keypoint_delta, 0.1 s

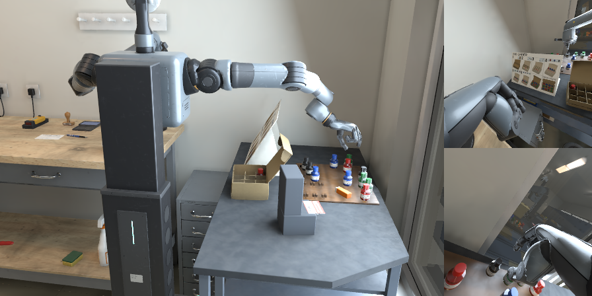R 555 557 1642, 32 95 -7, 88 -32 -36, 21, tips 17 20 123, 26 72 125, 6 44 74, -13 40 67. L -188 327 1803, 14 95 -29, -74 -9 -67, 0, tips 24 -44 80, 23 -47 124, 6 -44 75, -13 -40 67. Base. Camera 723, 0 33 94, 100 0 0

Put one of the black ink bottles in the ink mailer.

R557534486463505512476514511t500500500i500499500m500500500r500500500 L500500500500500500500500500t500500500i500500500m500500500r500500500
